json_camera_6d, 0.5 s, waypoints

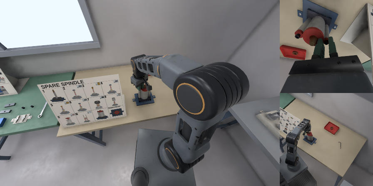R -2 -40 618, 0 59 81, -75 54 -39, 16. Base. Head 5 54. Camera 633, 0 -58 -81
{"arm": {"position": [-0.002, -0.040, 0.618], "rotation": [0.663, 0.603, -0.444, -0.749, 0.536, -0.390], "gripper": 0.016}, "base": [0.000, 0.000, 0.000], "head": [0.090, 0.946]}

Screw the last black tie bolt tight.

{"arm": {"position": [0.012, -0.059, 0.596], "rotation": [0.989, 0.119, -0.093, -0.151, 0.801, -0.580], "gripper": 0.016}, "base": [0.000, 0.000, 0.000], "head": [0.089, 0.945]}
